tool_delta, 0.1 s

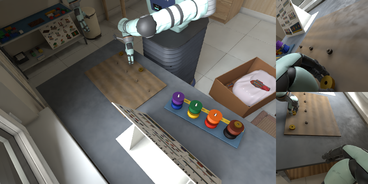R -364 599 1020, 30 89 33, 2 34 -94, 81, tips 13 -10 103, 18 89 104, 3 90 105. L -98 735 802, 0 100 0, -25 0 97, 21, tips 13 -22 104, 21 -55 106, 5 -55 105. Base. Camera 1500, -6 80 60, 100 7 0

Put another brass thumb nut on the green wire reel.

R500500500t500500500i500500500m500500500 L508480482500500500485t502491498i499507498m500503499
